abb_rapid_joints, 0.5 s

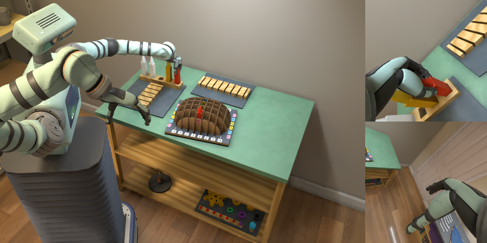R joints 39 140 -3 105 160 -87 45, 336 -352 601, 0 0 -100, 100 0 0, 81, tips 13 -10 103, 18 89 104, 3 90 105. L joints 30 67 -26 72 59 -81 95, 505 597 122, 0 0 -100, -48 -88 0, 21, tips 11 -19 105, 18 -53 105, 3 -54 105. Torso joints 285. Base. Camera 443 -1022 1190, 4 74 -67, 100 -6 0
T_ROB_R: MoveAbsJ [39.3,140.4,-3.2,105.1,159.6,-87.5,44.9], vmax, fine, tool0;
T_ROB_R: g_MoveTo 80.6;
T_ROB_R: Set_thumb [12.6,-10.3,103.3];
T_ROB_R: Set_index [17.8,89.0,104.3];
T_ROB_R: Set_middle [3.4,89.6,105.3];
T_ROB_L: MoveAbsJ [30.1,66.6,-26.3,71.9,59.4,-81.2,95.4], vmax, fine, tool0;
T_ROB_L: g_MoveTo 21.3;
T_ROB_L: Set_thumb [11.2,-19.4,105.5];
T_ROB_L: Set_index [17.9,-53.0,105.2];
T_ROB_L: Set_middle [3.3,-53.6,105.1];
Set_torso [285.2];
Set_base [0.0,0.0,0.0];

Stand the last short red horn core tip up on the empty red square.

T_ROB_R: MoveAbsJ [39.4,140.4,-3.3,105.1,159.6,-87.5,44.9], vmax, fine, tool0;
T_ROB_L: MoveAbsJ [30.3,67.9,-25.5,73.6,61.1,-83.4,95.9], vmax, fine, tool0;
T_ROB_L: g_MoveTo 6.5;
T_ROB_L: Set_thumb [11.6,-32.0,103.5];
T_ROB_L: Set_index [17.5,-44.7,102.7];
T_ROB_L: Set_middle [3.3,-49.1,103.7];
Set_base [0.0,0.1,0.0];
